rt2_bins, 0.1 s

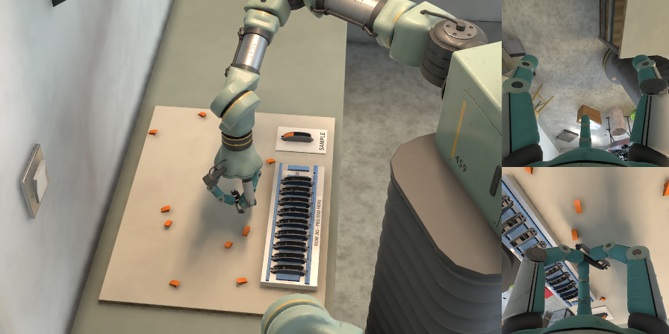R 410 -311 890, 2 15 -99, 11 -98 -15, 12, tips 0 -12 130, 16 7 133, -13 4 133. L 522 292 1106, 0 0 -100, 0 -100 0, 142, tips 0 82 147, 71 -41 147, -71 -41 147. Base. Camera 722 750 2113, -21 -67 -71, -95 31 -1

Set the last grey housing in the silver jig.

0 107 119 128 132 124 160 255 128 128 128 128 128 128 128 128 128 128 128 128 128 128 128 0 128 128 128 128 128 128 128 128 128 128 128 128
